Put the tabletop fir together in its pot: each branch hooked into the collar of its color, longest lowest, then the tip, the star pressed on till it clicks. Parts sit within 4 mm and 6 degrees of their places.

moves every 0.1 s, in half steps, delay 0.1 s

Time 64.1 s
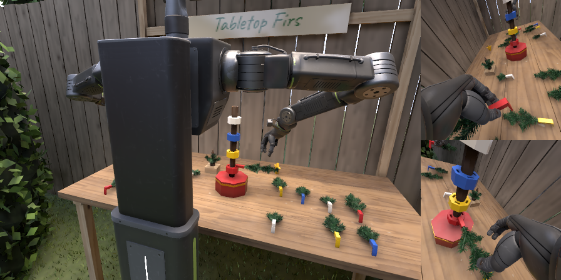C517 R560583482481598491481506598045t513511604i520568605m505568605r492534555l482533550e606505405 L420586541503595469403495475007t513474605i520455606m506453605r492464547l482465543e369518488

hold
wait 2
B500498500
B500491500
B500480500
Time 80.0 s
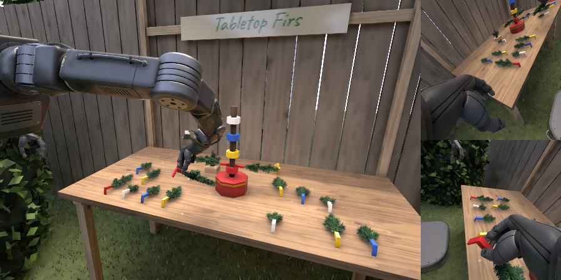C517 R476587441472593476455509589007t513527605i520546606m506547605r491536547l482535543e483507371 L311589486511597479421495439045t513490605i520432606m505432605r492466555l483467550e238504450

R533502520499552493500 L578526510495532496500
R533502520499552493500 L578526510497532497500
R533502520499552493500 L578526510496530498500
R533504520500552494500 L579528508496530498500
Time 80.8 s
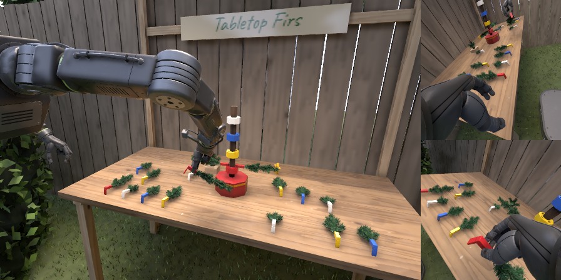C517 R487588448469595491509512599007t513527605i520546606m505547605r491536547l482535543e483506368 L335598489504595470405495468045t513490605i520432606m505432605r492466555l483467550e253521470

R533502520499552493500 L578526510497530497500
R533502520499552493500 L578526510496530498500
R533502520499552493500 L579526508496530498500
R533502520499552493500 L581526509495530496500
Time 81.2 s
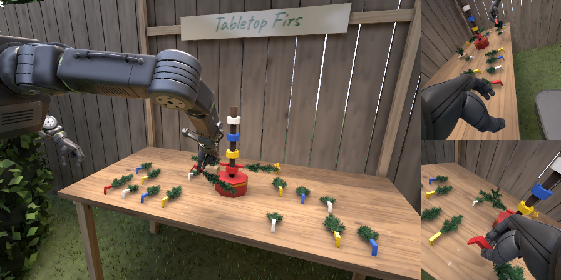C517 R492589452470596498537513592007t513527605i520546606m505547605r491536547l482535543e483506368 L347602491501595468401495485045t513490605i520432606m505432605r492466555l483467550e265528478

R533502520501552492500 L579526508495530496500
R533502520499552491500 L581526509495532496500
R532502522499552491500 L579526508497532497500
R532500522499552493500 L581526509497530497500
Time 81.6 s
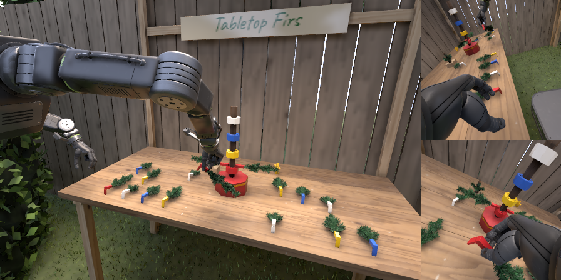C517 R498590455474597505561512579007t513527605i520546606m505547605r491536547l482535543e483507371 L360607493496594465400497502045t513490605i520432606m505432605r492466555l483467550e279535484

R530500521499552493500 L578526510496530498500
R530500521499552493500 L579526508496530498500
R530500521499554493500t501516495m499492496e505506541 L579526508496530498500
R528500522499554493500 L579526508497530497500
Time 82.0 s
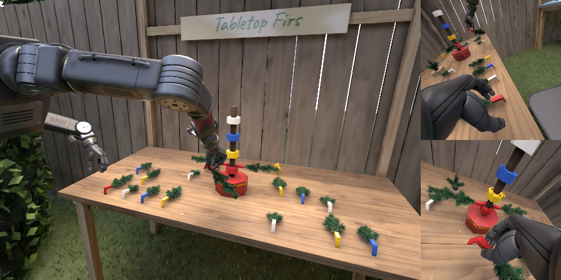C517 R503590459480597510580511559007t513527605i520546606m505547605r491536547l482535543e484509375 L372611495491593463402498519045t513490605i520432606m505432605r492466555l483467550e296541486

R528498522499552491500 L569522506497526497500
R528498522499552491500 L554518505499522497500
R525498523499552493500 L533510503
R525498523499552493500
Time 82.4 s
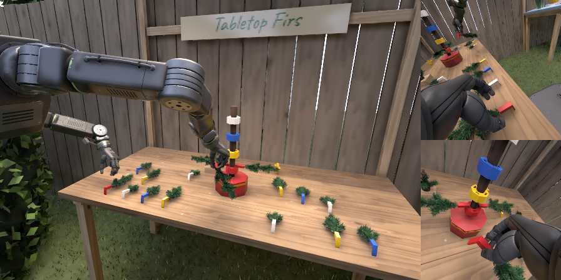C517 R508591463487598514594508534007t513527605i520546606m505547605r491536547l482535543e484510382 L383615496487592463405500532045t513490605i520432606m505432605r492466555l483467550e312544486

R523498522499552493500 L504500500
R523496522497552492500
R522496524497552492500 L499498497500500500500
R521496524497552492500
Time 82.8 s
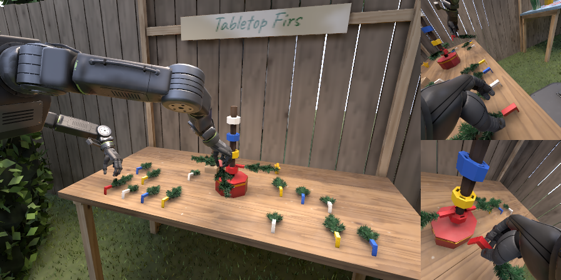C517 R513591467495599516600505503007t513527605i520546606m505547605r491536547l482535543e484512391 L384615496487592464406500534045t513490605i520432606m505432605r492466555l483467550e313544485

R521496524499552493500e488514571
R520498525499550493500e485512574
R519504532499544493500
R520510536498536495500
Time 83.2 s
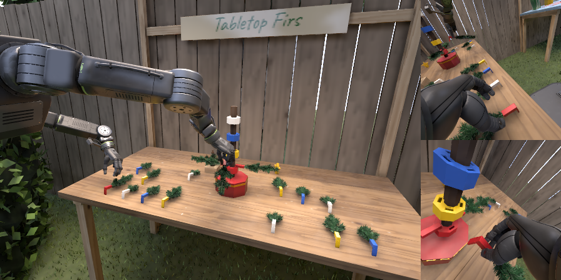C517 R517591470502599516598502479007t513527605i520546606m505547605r491536547l482535543e482515401 L384615496487592463406500534045t513490605i520432606m505432605r492466555l483467550e313544485

R515518537
R512522535499514497500
R505516524
R501508513
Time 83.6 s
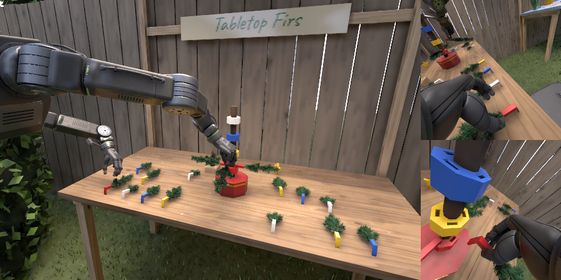C517 R520594477505599514594500465007t513527605i520546606m505547605r491536547l482535543e478518411 L384615496487592463406500534045t513490605i520432606m505432605r492466555l483467550e313544485

hold
hold
R498498499
hold
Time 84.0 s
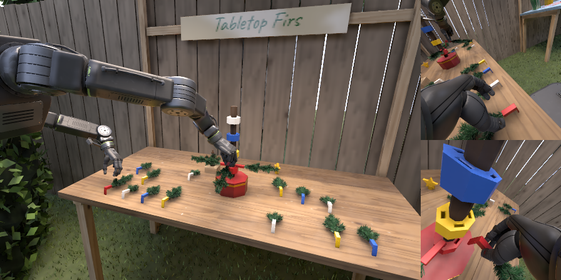C517 R520595477506599514594500465007t513527605i520546606m505547605r491536547l482535543e478519412 L384615496487592463406500534045t513490605i520432606m505432605r492466555l483467550e313544485

R496500498500498500500 L496496498
R493504495500490500500 L497482490e492488510
R489510491501480498500i499493498 L499462482
R482516486503468499500 L500436470
R475520481503458499500 L499420461
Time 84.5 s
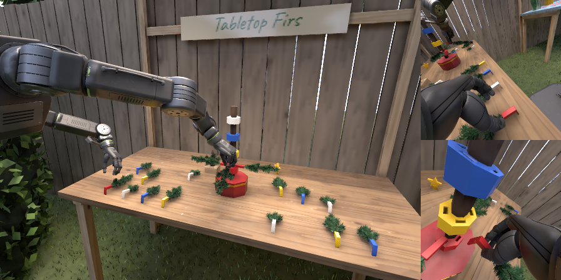C517 R519596477505599515596499473007t513527605i521546606m505547605r491536547l482535543e479519409 L384611494487592464406500534045t513490605i520432606m505432605r492466555l483467550e310541487

R465520479503452499500 L499420461
R459522479503450499500 L499432465
R453522478503448499500 L499454476
R450520480503448499500e511492457
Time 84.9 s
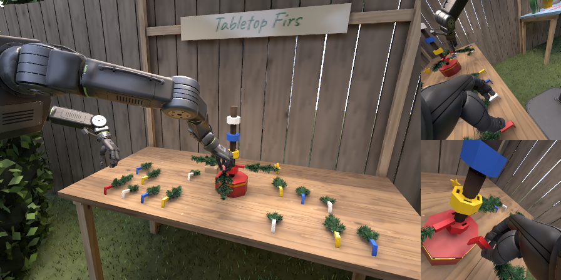C517 R514600474502599517600499499007t513527605i521546606m505547605r491536547l482535543e481518401 L385600489487592464406500534045t513490605i520432606m505432605r492466555l483467550e304536490

R446518478502448501500
R444518477502448501500
R442520478504448502500
R442520478504448500500
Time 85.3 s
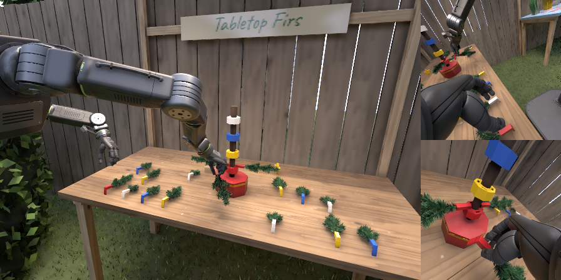C517 R504604470496598518595498530007t513527605i521546606m505547605r491536547l482535543e483517394 L385599488487592463406500534045t513490605i520432606m505432605r492466555l483467550e303536490

R444520479504448500500
R447520481503448499500
R457520484502456501500
R467516486502464501500
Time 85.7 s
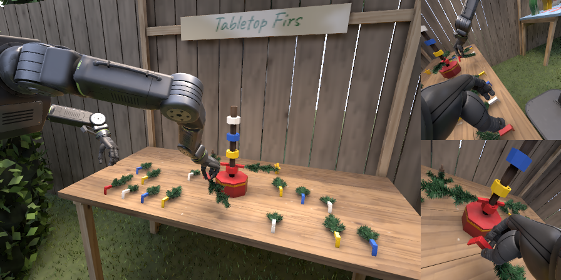C517 R497607468492598518585497552007t513527605i521546606m505547605r491536547l482535543e483517389 L385599488487592463406500534045t513490605i520432606m505432605r492466555l483467550e303536490

R478510491502476501500
hold
hold
hold
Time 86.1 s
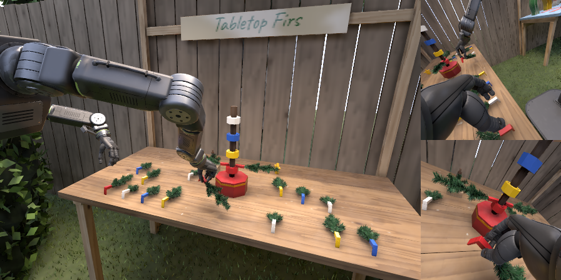C517 R495608467490598518580497560007t513527605i521546606m505547605r491536547l482535543e483517387 L385599488487592463406500534045t513490605i520432606m505432605r492466555l483467550e303536490

hold
Rt503516494i498492497
hold
hold
hold
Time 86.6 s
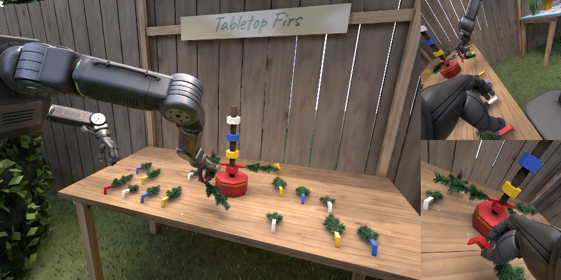C517 R495608467490598518580497560007t513527604i521546606m505547605r491536547l482535543e483517387 L385599488487592463406500534045t513490605i520432606m505432605r492466555l483467550e303536490

hold
hold
R496512498501500498500
R496530498502500496500
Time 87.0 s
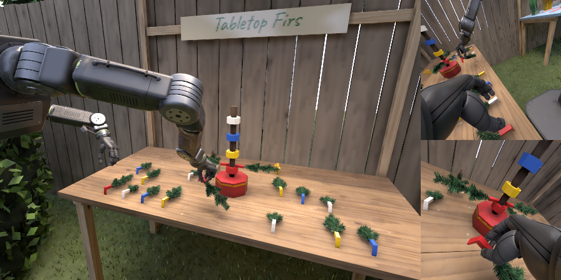C517 R495609467490598518580497560007t514527604i521546606m505547605r491536547l482535543e483518387 L385599488487592463406500534045t513490605i520432606m505432605r492466555l483467550e303536490

R496548500504498495500
R496558500508498497500
R494562504517498505500e486546518
R491562507524500514500
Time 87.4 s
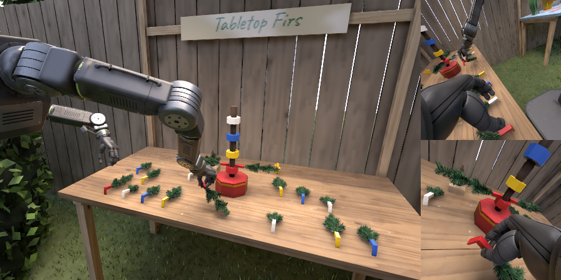C517 R494617468491597522579494561007t514527604i521546606m505547605r491536547l482535543e482523390 L385599488487592463406500534045t513490605i520432606m505432605r492466555l483467550e303536490

R488558508530500521500
R488554508531500526500
R487544505528500522500
R492536499520500519500t501516495i498491497m500494497e469566474
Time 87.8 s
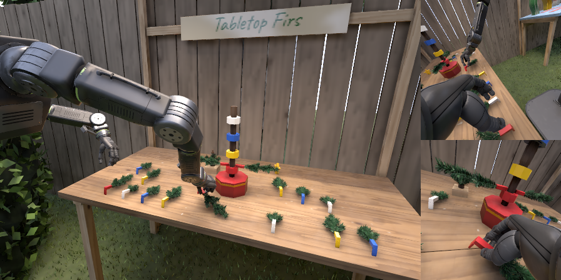C517 R492626470478590538580494560007t514527604i521546606m505546605r491536547l482535543e478533389 L385599488487592463406500534045t513490605i520432606m505432605r492466555l483467550e303536490

R495524496514500512500e476548479
Re485530485
hold
hold
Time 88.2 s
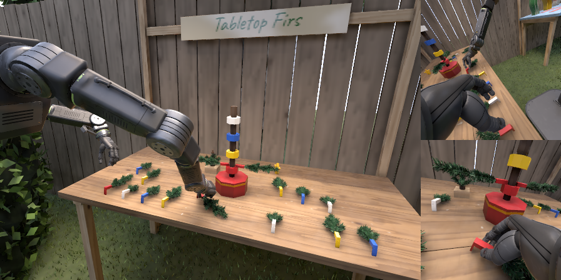C517 R492629470475587542580494560007t514527605i521546606m505546605r491536547l482535543e475538386 L385599488487592463406500534045t513490605i520432606m505432605r492466555l483467550e303536490

hold
hold
Rt500513496i498493497m499496498
Rt500504499i499498499m500498499
R498498499499500502500t500499500i500501500m500501500e496506498
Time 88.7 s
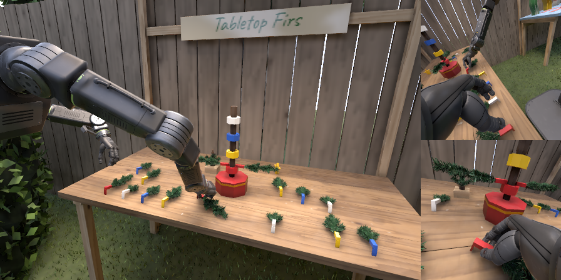C517 R492629470475587542580494560007t514526605i521546606m505546605r491536547l482535543e475539386 L385599488487592463406500534045t513490605i520432606m505432605r492466555l483467550e303536490

Rt500499500i500501500
R496500498500498506500t500498500i500502500m500502500
R496500500500496506500t500498500i500503500m500503500
R494500500499496508500t500495500i500507500m500506500r500499501l500499501
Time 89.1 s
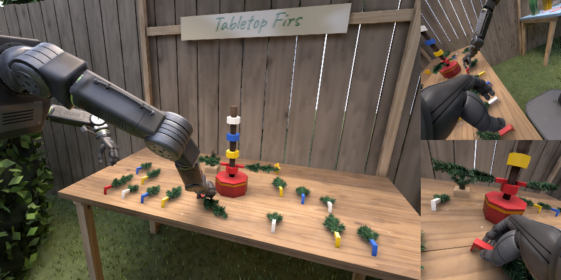C517 R492629470473587541580496560012t513524605i521548606m505548605r491536547l482535543e475539386 L385599488487592463406500534045t513490605i520432606m505432605r492466555l483467550e303536490

R496500498499496508500t500492499i500513499m500510500l500500502
R496500498t500495499i499510499m500509500r500498505l500499503
R496498498500498504500t499499499r500499503l501498504
R496498498i499501500r500499506l501498504
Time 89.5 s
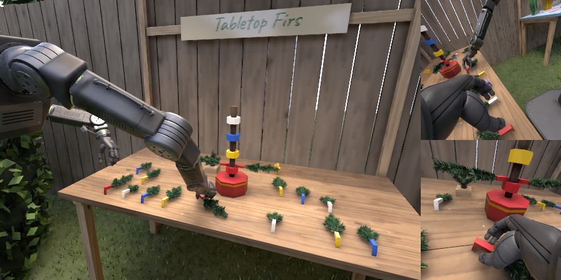C517 R491629470469586540579500562028t513518604i521559605m505558605r492535550l482534545e475540386 L385599488487592463406500534045t513490605i520432606m505432605r492466555l483467550e303536490

Rt499501501
Rr500500504
Rl500500501
Rt500503500i500496500m500498501r500500501l500500501
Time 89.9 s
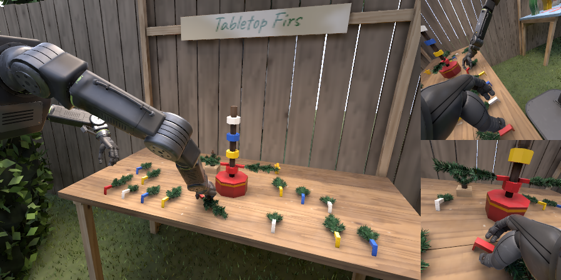C517 R491629470468586540578500562028t512519605i520560606m505559605r492534555l482533549e475540386 L385599488487592463406500534045t513490605i520432606m505432605r492466555l483467550e303536490

Rt500506500i500494500m500496501l500500501
Rt500506500i500494500
Rt500506500i500494500m500494500
Rt500506500i500494500m500494500
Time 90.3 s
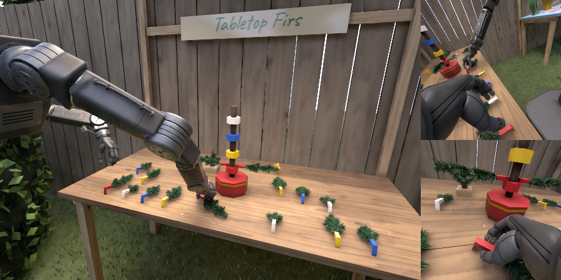C517 R491629470468586540578500562015t513525605i520552606m505554606r492534555l482533550e475540386 L385599488487592463406500534045t513490605i520432606m505432605r492466555l483467550e303536490

Rt500506500i500494500m500494500
Rt500506500i500494500m500494500
Rt500501499i499498499m500494499
Rt500505499i499496499m500498499
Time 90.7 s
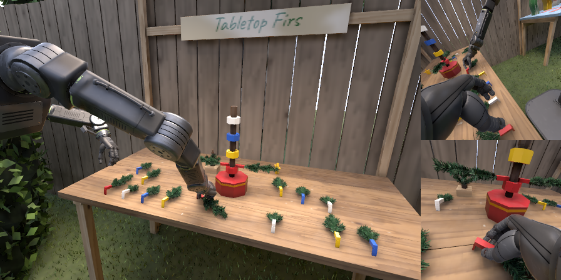C517 R491629470468586540578500562009t512527606i521549606m506549606r492534555l482533550e475540386 L385599488487592463406500534045t513490605i520432606m505432605r492466555l483467550e303536490

Rt501511497i499494498m500496498r500500499l500500499
Rt502518494i499492498m499495497r500500497l501500498
Rt502519493i498491497m499493496
Rl501501498
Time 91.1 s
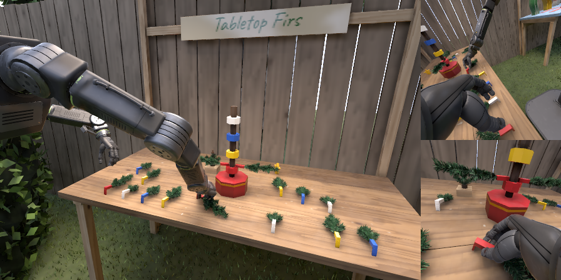C517 R491629470468586540578500562007t513529605i521549606m505549606r492534553l482533548e475540386 L385599488487592463406500534045t513490605i520432606m505432605r492466555l483467550e303536490

Rt502516494r500500498l501500498
Ri498490496r500500498
Rr500500498l500500498
hold
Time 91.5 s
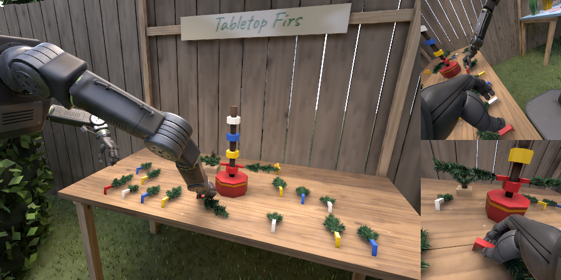C517 R491629470468586540578500562007t512529605i520548606m505549605r492534551l483533546e475540386 L385599488487592463406500534045t513490605i520432606m505432605r492466555l483467550e303536490

Rt502517494i498491497r500500498l500500498
hold
L497502501
R498494499r500501498l500501499 L498512506
R498486499 L497524514
R500468500500502500500 L495540522500502500500
